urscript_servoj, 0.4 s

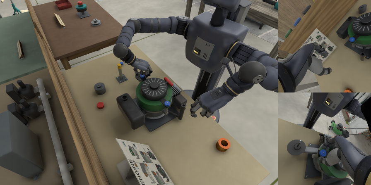R joints 100 28 -91 73 134 -103 -97, 500 -115 958, 0 1 -100, -85 52 1, 32, tips 15 24 124, 24 70 125, 7 71 125, -10 40 66, -22 39 59. L joints 123 67 -95 102 100 -75 13, 521 300 1072, 0 0 -100, -91 42 0, 58, tips 15 -10 125, 24 -83 126, 6 -83 125, -10 -40 66, -22 -39 60. Torso joints 568. Base. Camera 932 450 1639, -37 -53 -76, -78 62 -4
servoj([1.7369, 0.4932, -1.5820, 1.2787, 2.3445, -1.7894, -1.6983]) # right
rq_move(171) # right
set_thumb([0.015, 0.024, 0.124]) # right
set_index([0.024, 0.070, 0.125]) # right
set_middle([0.007, 0.071, 0.125]) # right
set_ring([-0.010, 0.040, 0.066]) # right
set_little([-0.022, 0.039, 0.059]) # right
servoj([2.1424, 1.1665, -1.6573, 1.7844, 1.7490, -1.3150, 0.2263]) # left
rq_move(102) # left
set_thumb([0.015, -0.010, 0.125]) # left
set_index([0.024, -0.083, 0.126]) # left
set_middle([0.006, -0.083, 0.125]) # left
set_ring([-0.010, -0.040, 0.066]) # left
set_little([-0.022, -0.039, 0.060]) # left
set_torso([0.568])
set_base([0.000, 0.000, 0.0000])

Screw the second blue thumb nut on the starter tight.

servoj([1.7291, 0.4150, -1.5781, 1.2156, 2.2980, -1.9277, -1.8821]) # right
rq_move(199) # right
set_thumb([0.015, 0.025, 0.124]) # right
set_index([0.024, 0.063, 0.125]) # right
set_middle([0.007, 0.064, 0.125]) # right
servoj([2.1426, 1.1665, -1.6571, 1.7837, 1.7499, -1.3151, 0.2257]) # left
set_middle([0.006, -0.084, 0.125]) # left
set_base([0.000, 0.000, -0.0001])
